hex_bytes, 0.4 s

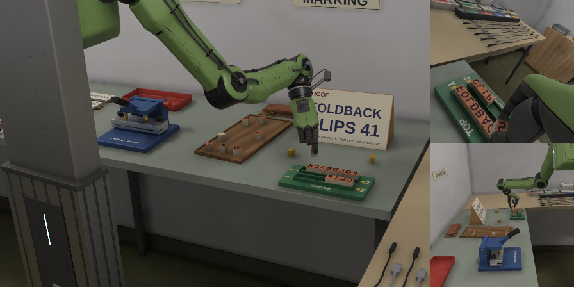R 228 721 1558, 15 99 3, -7 4 -100, 8, tips 15 30 124, 15 62 126, 6 45 64, -10 42 56. Base. Camera 813, -3 41 91, 100 6 0

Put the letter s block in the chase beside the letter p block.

8027F57FB800800800FFF800800800800800800800800800800800800800800682
